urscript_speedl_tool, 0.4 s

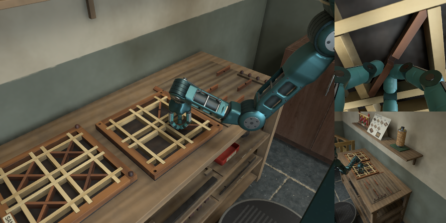R 50 714 852, 2 100 3, -4 3 -100, 6, tips 0 -18 153, 6 4 151, -7 4 152. Base. Camera 745, 0 60 80, 100 0 0

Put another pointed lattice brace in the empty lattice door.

speedl(in_tool([0.002, 0.000, 0.000, 0.00, 0.00, 0.00]), a=5)
rq_move(236)
set_thumb([0.000, -0.029, 0.007])
set_index([0.018, 0.010, 0.005])
set_middle([-0.018, 0.010, 0.006])
set_base([0.000, 0.000, 0.000])
